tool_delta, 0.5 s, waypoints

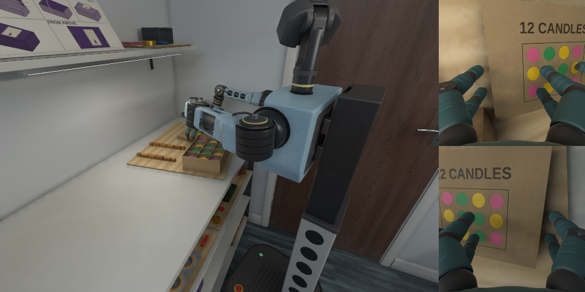R -57 503 1212, -33 94 -10, 36 23 90, 102, tips 19 -59 131, 19 59 131, -19 59 131, -19 -59 131. L -132 502 1057, -9 92 37, 48 -29 83, 76, tips 19 46 131, 19 -46 131, -19 -46 131, -19 46 131. Base. Camera 555, 0 48 88, 100 -1 0

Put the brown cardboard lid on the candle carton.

R498492512500500500499t500501501i500499500m500499500r500501500 L497507513500500500499t500500500i500500500m500499500r500500500 B500500500
